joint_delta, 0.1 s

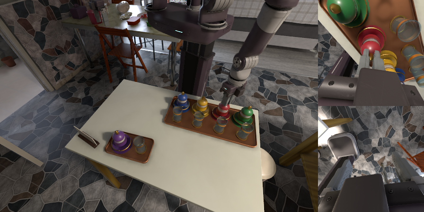R joints 53 11 37 96 0 36 -53, 277 -473 1099, 0 0 -100, 0 -100 0, 94. L joints 63 37 43 109 0 -8 11, 175 410 909, -1 -1 -100, 96 -28 0, 12. Torso joints 861. Base. Camera 732 551 1433, -44 -50 -74, -72 69 -4

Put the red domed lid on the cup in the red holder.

L498500500500502500499535 B500500500
